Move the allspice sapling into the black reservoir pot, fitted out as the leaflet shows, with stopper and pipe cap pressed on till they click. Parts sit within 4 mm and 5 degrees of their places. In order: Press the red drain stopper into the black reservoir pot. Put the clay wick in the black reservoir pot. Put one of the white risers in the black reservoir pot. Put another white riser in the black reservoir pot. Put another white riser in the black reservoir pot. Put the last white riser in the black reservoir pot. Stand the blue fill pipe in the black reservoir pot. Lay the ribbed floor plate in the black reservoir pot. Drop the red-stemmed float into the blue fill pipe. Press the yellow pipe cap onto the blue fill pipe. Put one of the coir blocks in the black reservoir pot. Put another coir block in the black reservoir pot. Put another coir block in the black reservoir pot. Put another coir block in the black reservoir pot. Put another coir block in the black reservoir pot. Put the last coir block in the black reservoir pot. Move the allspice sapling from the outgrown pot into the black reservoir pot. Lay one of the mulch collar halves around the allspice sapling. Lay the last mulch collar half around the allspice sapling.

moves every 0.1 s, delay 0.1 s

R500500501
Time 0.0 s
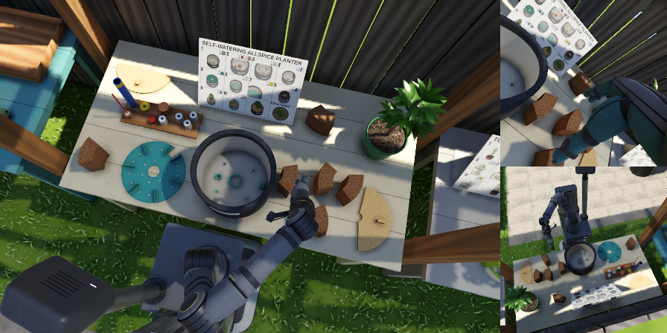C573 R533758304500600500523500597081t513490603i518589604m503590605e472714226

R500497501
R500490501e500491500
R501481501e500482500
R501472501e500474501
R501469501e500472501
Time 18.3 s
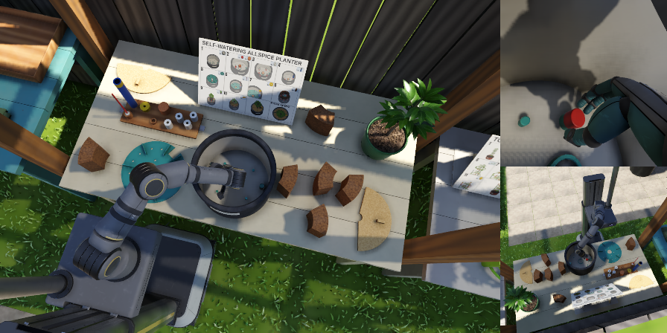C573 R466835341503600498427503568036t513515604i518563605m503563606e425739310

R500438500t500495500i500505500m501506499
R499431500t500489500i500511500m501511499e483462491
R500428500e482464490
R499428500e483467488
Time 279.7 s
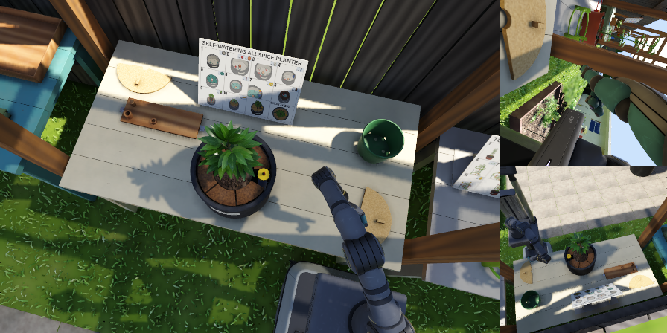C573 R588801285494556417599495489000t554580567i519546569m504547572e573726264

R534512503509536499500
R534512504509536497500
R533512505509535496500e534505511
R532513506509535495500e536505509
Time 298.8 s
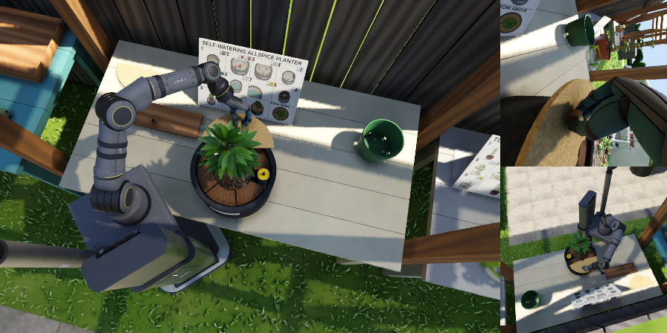C573 R488785372497586448599497489008t512528604i517547605m504548604e405716352

R494509467t501511497i500494498m500496499
R496505478t501510497i500495498m500497499
Rt501509497
hold
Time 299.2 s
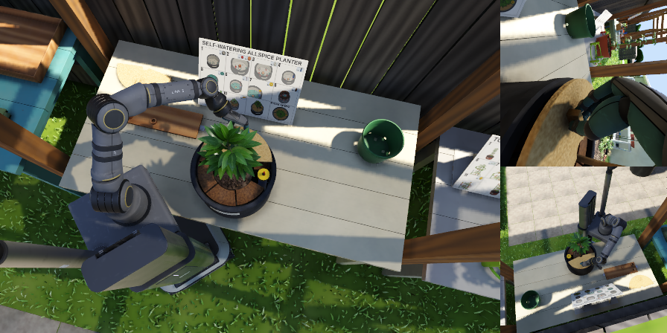C573 R487787363497586448599497489008t513528604i518548605m504548605e402712350

hold
hold
hold
R499500500
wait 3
R499500494499501501500
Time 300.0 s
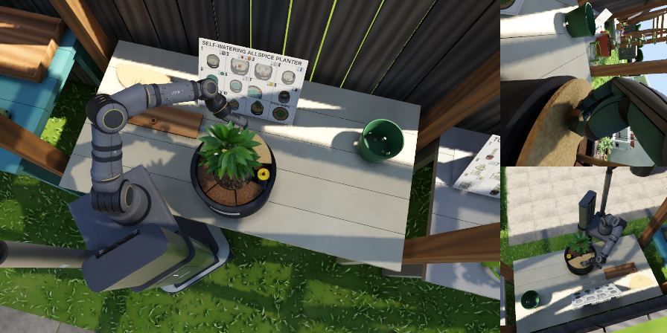C573 R487788363497585448599497489008t513527604i518548605m504548605e402712349

R499502487499502502500
R500505484498503502500
R500508486
R500511493499502501500
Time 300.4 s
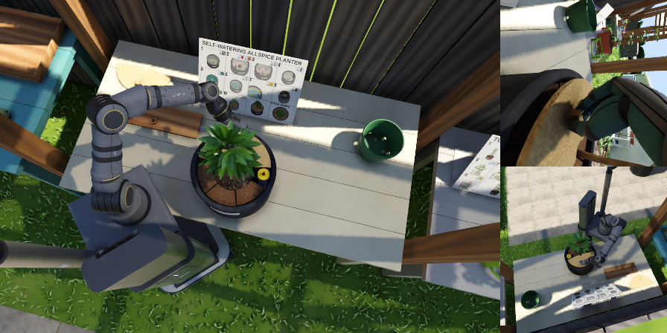C573 R487789358494585447599499487008t513527604i518548605m504548605e403712349

R500512498
R500510501
hold
hold
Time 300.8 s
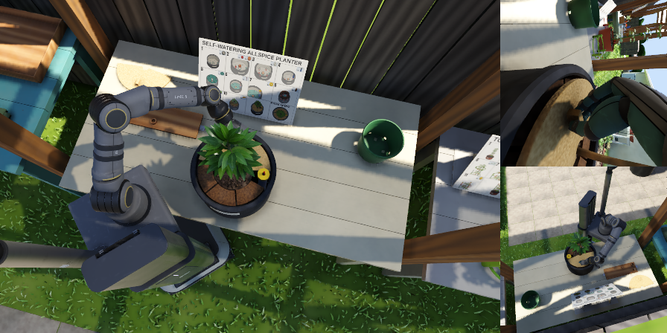C573 R487792358493584447599500486008t513527604i518548605m504548605e404713351

hold
hold
hold
hold
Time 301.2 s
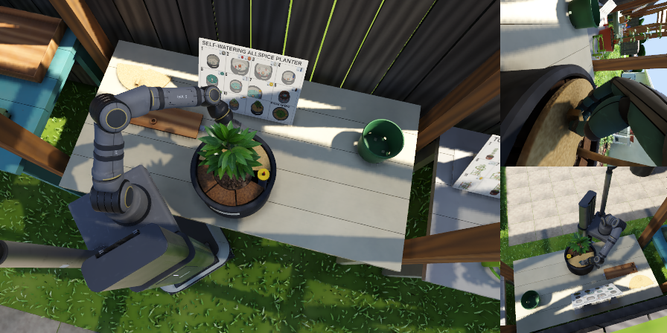C573 R487793358493584447599500486008t513527604i518548605m504548605e404714351

R499500500
R499502500
R499503500
R499505501
R500505501
R500506501
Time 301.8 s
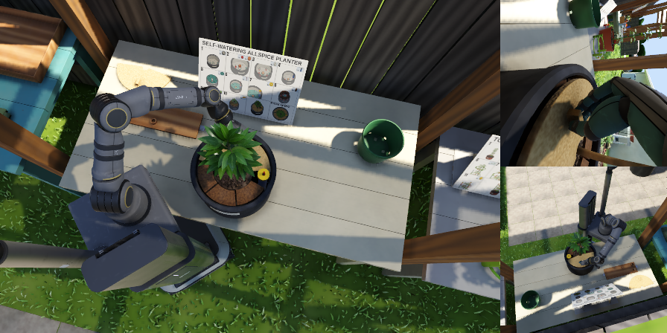C573 R487794358493584447599500486008t513527604i518548605m504548605e404714351

R500505500
R499505500
R499505500
R499506500
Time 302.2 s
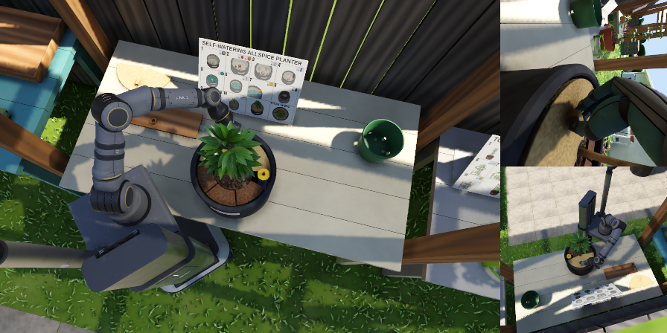C573 R487796358493584447599499486008t513527604i518548605m504548605e404715352

R500505500
hold
R499499500t501511497m500496498
hold
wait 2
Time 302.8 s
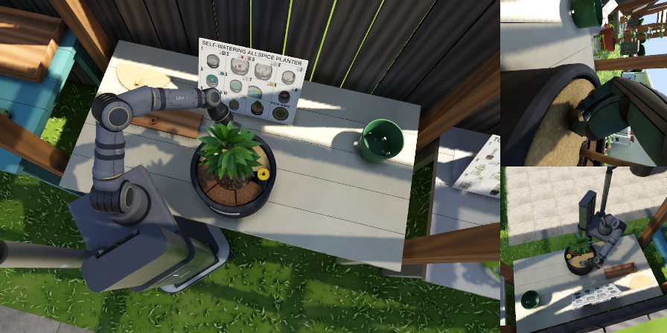C573 R487797358493584447599500486008t513527604i518548605m504548605e404715352

hold
R500500501
R500497501t501509498
R500492501
R500486500
R499482500
R499481500
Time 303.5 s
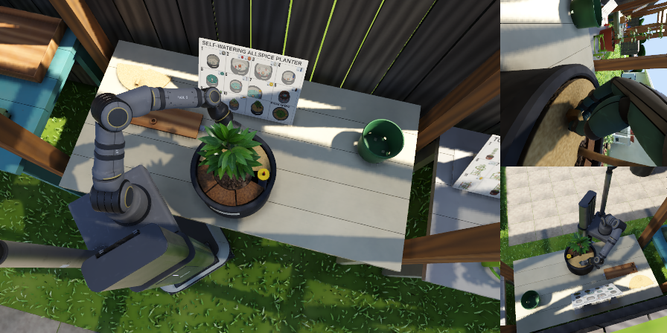C573 R487794358493584447599500486008t513527605i518547605m504548605e404714351

R499482501
R500485501
hold
R500495500
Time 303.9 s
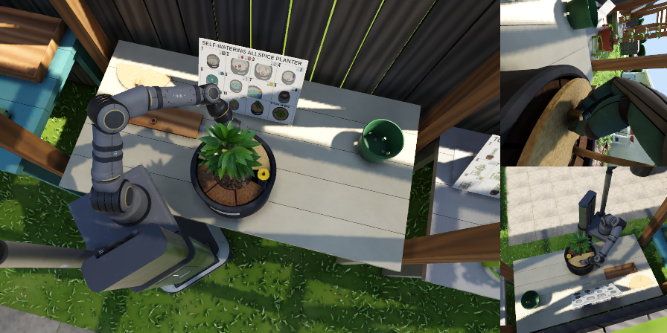C573 R487788358493585447599500486008t513527605i518547605m504548605e403712349

Rt501511496
Rt501513496i500494498
Rt501514495i500493497
hold
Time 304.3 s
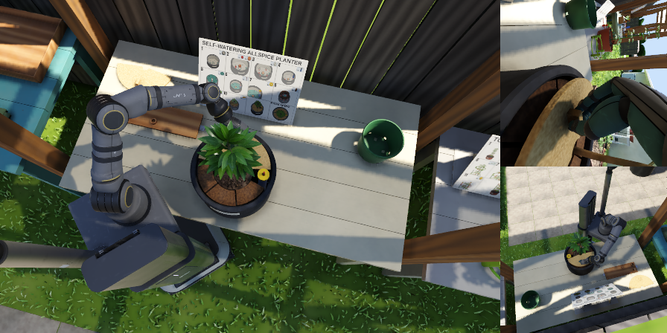C573 R487788358493584447599500486008t513528604i518548605m504548605e403711349

Rm500495498
Ri499493498
R500500501497500501500
R501501501494501502500
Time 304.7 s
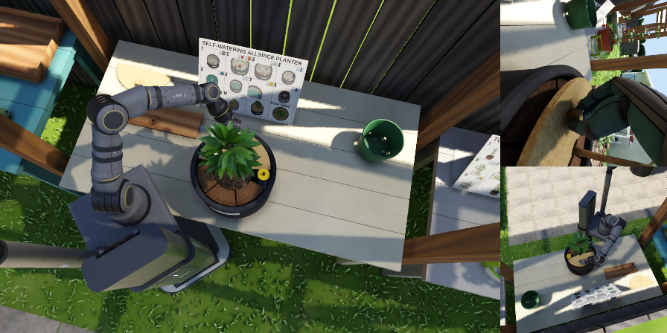C573 R487788358493584447599500486008t513528604i518548605m504548605e403712349

R501504501493501503500
R501508501493501503500
R501511501
R501513502
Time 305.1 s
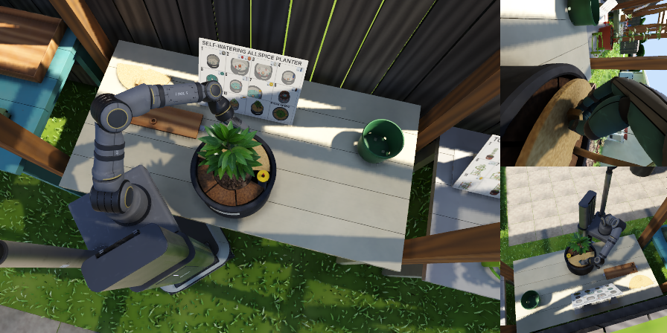C573 R487789358490580441599501485008t513528604i518548605m504548605e405715352

R500510502
hold
Rt500509498i500494498m500496499
Rt500508498
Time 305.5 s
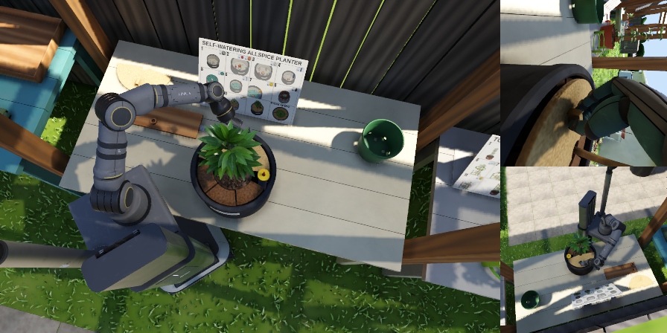C573 R487792358489579440599502485008t513528604i518548605m504548605e406717353

hold
Rt500509497i499495498
hold
R500500500
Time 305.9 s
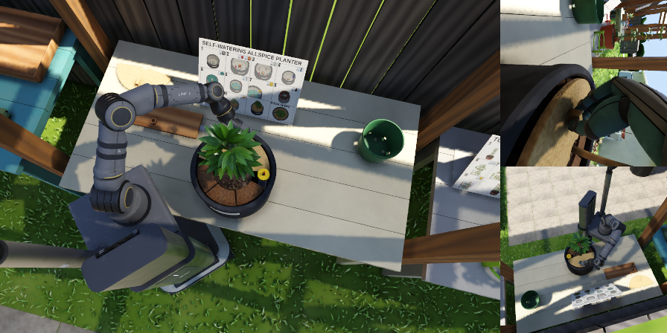C573 R487792358489579440599502485008t513527605i518548605m504548605e406717353

R500502500
R499504500
R499505500
R499506500
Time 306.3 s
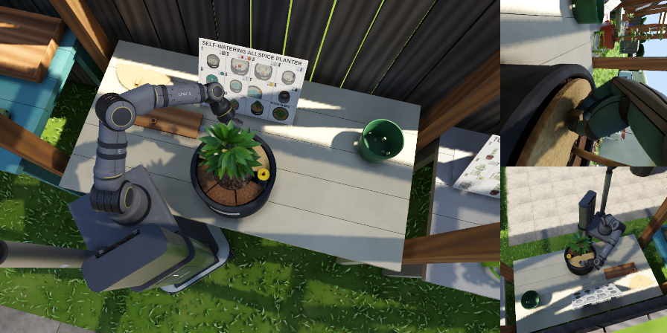C573 R487793358489579440599502485008t513527604i517548605m504548605e406717353

R500506500
R500506500
R499505500
R499505500
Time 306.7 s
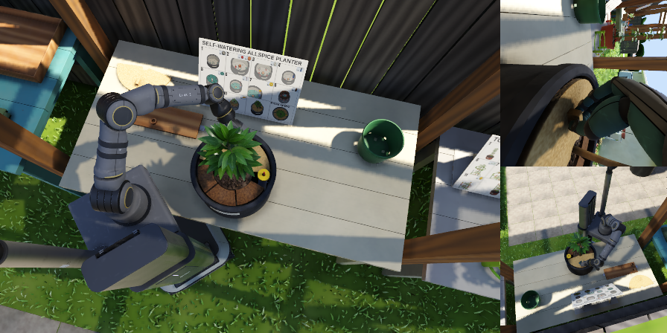C573 R487795358490579440599502485008t513527604i517548605m504548605e406718354

R499505500
R500505500
hold
R499499500t500511496m500497498
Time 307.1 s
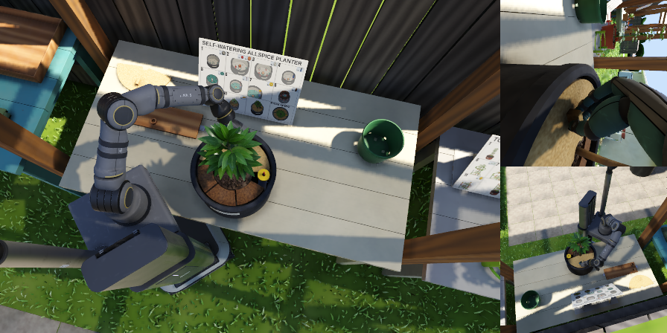C573 R487797358490579440599501485008t513527605i517547605m504547605e406719355

R499499500
hold
Rt500511497
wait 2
R499499502500498500500t500509498
R498499503500497500500
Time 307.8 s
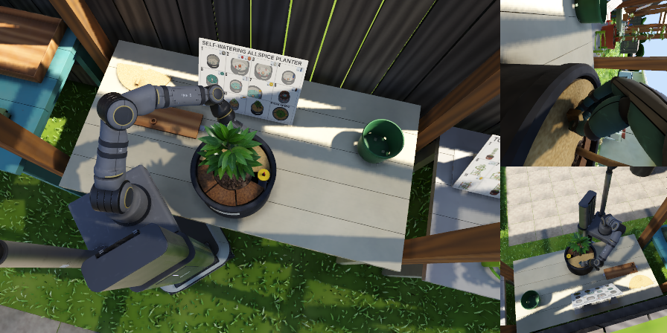C573 R487797358490579440599501485008t513527604i517548605m503548605e406719354

R497499503500497500500t500509497
hold
hold
hold
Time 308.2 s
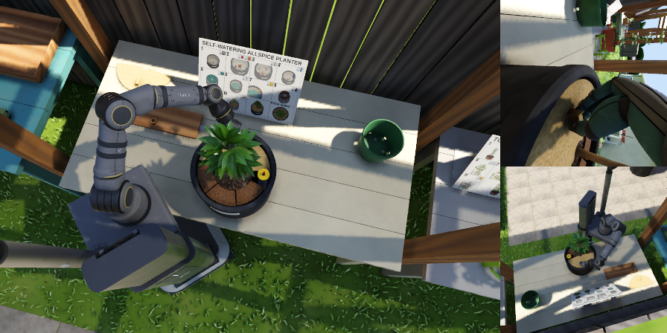C573 R487797359491579440599501488008t513527604i517548605m503548605e405718354

Rt500507498i500497499m500498499
Rt500502500i500499500m500499500
Rt500499500i500501500m500501500
Rt500499500i500501500m500501500
Rt500498500i500502500m500502500
Rt500498500i500503500m500503500
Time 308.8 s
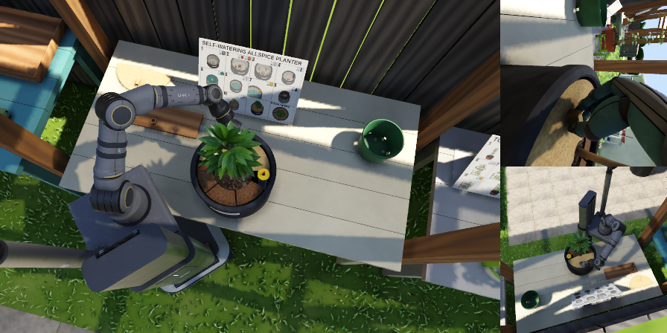C573 R487796359491579440599502488012t513525605i517549605m503549605e405718354

Rt500495500i500507500m500507500
Rt500495500i500508500m500508500
hold
Rm500504500
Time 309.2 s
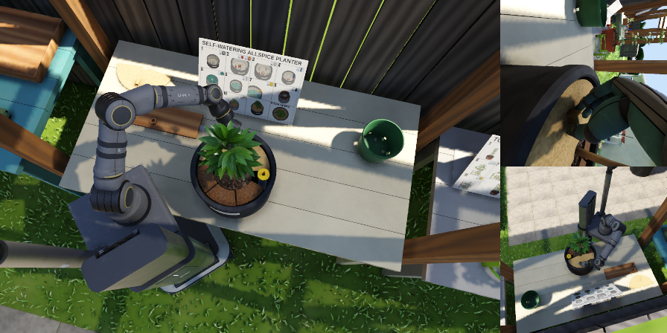C573 R487796359491579440599502488024t512521605i517557605m503557605e405718354

hold
hold
R500498501
R501490505
R502481511
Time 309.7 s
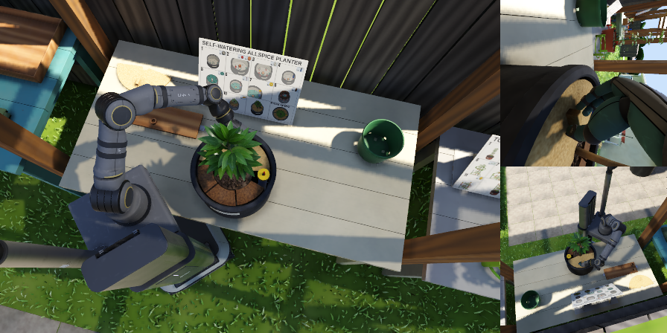C573 R487796359491579440599502488026t512520605i517558605m503559605e405718354

R503476520
R503476527
R504479531
R504482533
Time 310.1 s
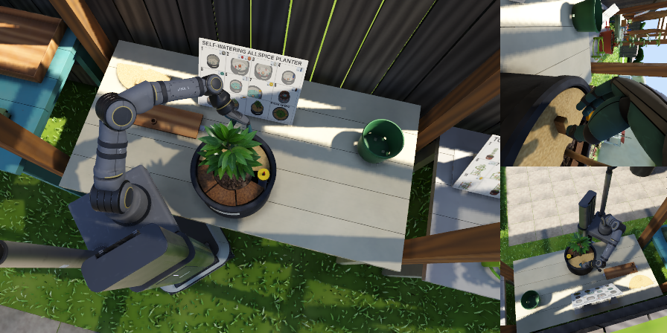C573 R488788367491579440599501488026t512520605i517558605m503559605e406718354

R505485535
R503488537t500498500i500502500m500502500
R495494538
R483500539501499500500
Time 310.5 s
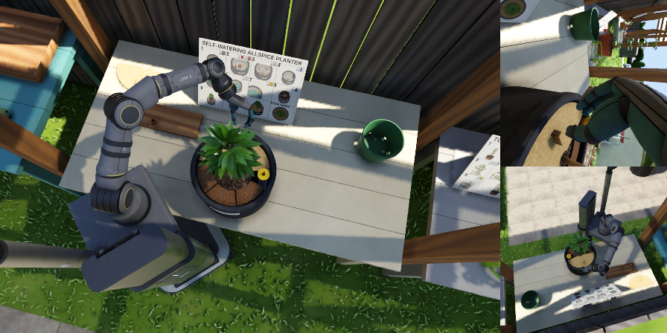C573 R489784378491579440599502488028t512519605i517559605m503560605e410724357

R467507538504499499500
R452513537507499499500
R443516535512500498500
R439517535516500498500
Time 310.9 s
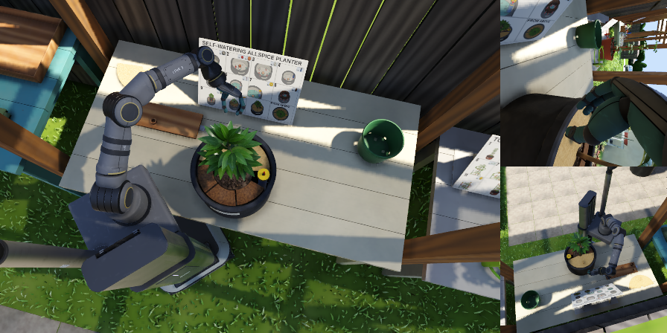C573 R475787391493583445599501489030t512518605i517560605m503561605e404725359

R439517534519500498500
R439517534520499497500
R439518534521499497500
R439518534521499497500
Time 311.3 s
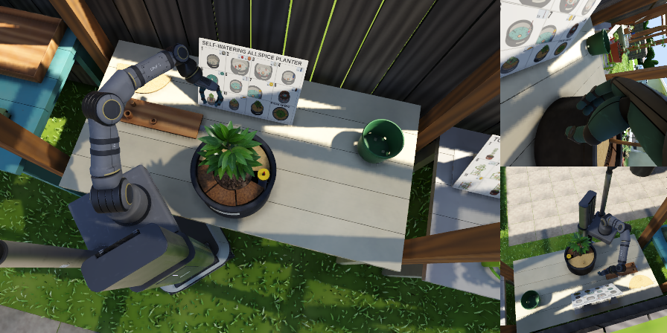C573 R455794403496594465599500490030t512518605i517560605m503561605e392720357

R439518534521500498500
R439518534521500498500
R439518534521499498500
R439519533521499498500
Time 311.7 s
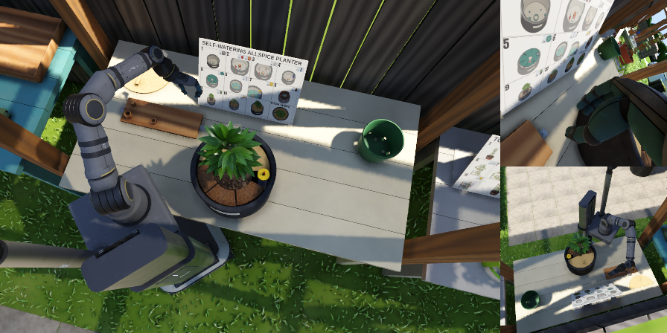C573 R435800414499599488600500490030t512518605i517560605m503561605e381719355

R439519533521499498500
R439519534521499498500
R439519534521499498500
R439520534521499498500
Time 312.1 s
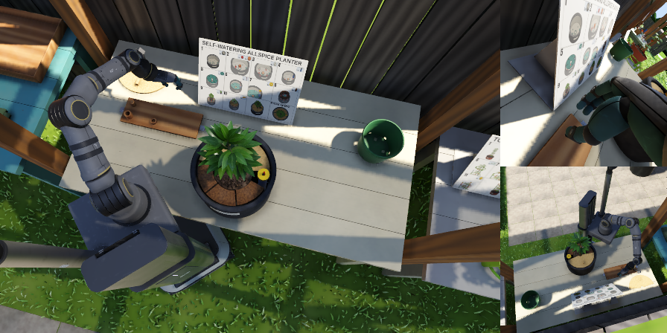C573 R415806426501599512600500492030t512518605i517560605m503561605e370723353

R439520534521500498500
R439520534521499498500
R440520534521499498500
R441522533520499498500
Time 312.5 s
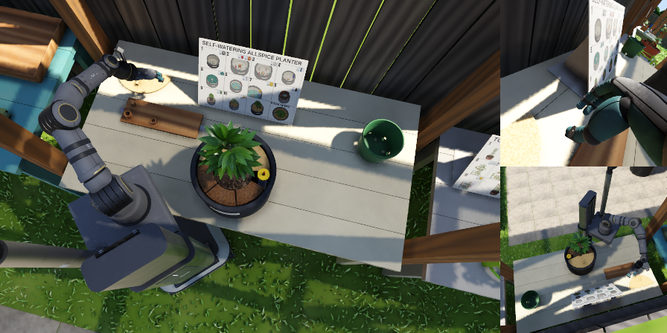C573 R394813438503594535600500492030t512518605i517560605m503561605e359732352

R447531530517499498500
R456541525513499499500
R472544516508500499500
R486540508
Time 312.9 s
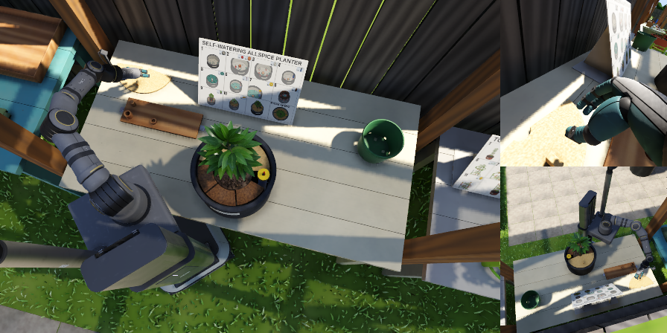C573 R379824447504586550600499493030t512518605i517560605m503561605e353749354

R496527502
hold
hold
hold
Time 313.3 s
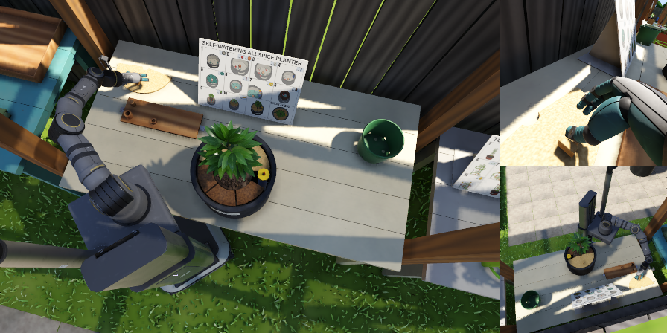C573 R378831447504586551600499492030t512518605i517560605m503561605e353754355

hold
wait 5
R498501501502503501500
R494504500504506502500
R491507500506510503500
